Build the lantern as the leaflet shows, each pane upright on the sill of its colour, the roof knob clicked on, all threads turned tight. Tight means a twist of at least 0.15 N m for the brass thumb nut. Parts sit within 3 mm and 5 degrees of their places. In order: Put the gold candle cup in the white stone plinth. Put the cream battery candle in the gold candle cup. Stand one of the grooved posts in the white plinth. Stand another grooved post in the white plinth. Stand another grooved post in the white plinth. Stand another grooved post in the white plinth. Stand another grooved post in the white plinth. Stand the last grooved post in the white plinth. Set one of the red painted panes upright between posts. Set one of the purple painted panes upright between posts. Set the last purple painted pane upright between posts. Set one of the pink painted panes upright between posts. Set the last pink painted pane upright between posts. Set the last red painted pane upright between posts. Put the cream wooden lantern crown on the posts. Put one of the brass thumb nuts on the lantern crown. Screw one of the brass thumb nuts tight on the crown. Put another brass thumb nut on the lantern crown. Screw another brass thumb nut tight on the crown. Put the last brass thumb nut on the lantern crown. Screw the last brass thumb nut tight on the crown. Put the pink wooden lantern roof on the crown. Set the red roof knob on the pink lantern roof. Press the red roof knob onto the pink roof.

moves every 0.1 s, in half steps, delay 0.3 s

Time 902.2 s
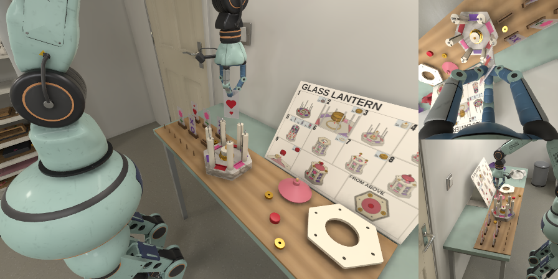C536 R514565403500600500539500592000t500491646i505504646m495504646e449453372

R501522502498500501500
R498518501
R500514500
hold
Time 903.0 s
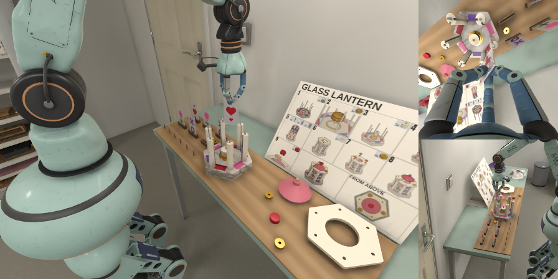C536 R514572403499600499538502592000t500491646i505504646m495504646e453456374

R500518500
R500538500
R500550500
R498556501
R498558501
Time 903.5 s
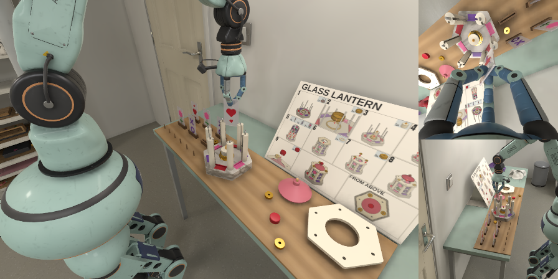C536 R514576403499600499538502592000t500491646i505504646m495504646e455457375

R500558500
R500552500
R500546500
R500534500
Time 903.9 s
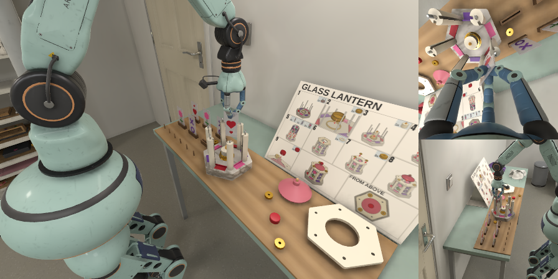C536 R514588403498600498538502592000t500491646i505504646m495504646e462462378

R500522500
R500510500
hold
hold
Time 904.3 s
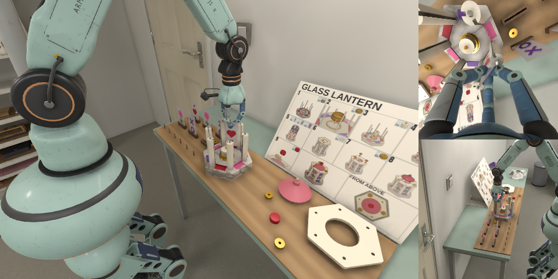C536 R514596403499600499538502592000t500491646i505504646m495504646e466465380

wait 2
R500500500t500513493i485491489m515491489
R500498500t500501500i499500500m501500500
Rt500498500i502501500m498501500
Rt500496500i503502500m497502500
Rt500495499i505502499m495502499
Rt500495499i505502500m495502500
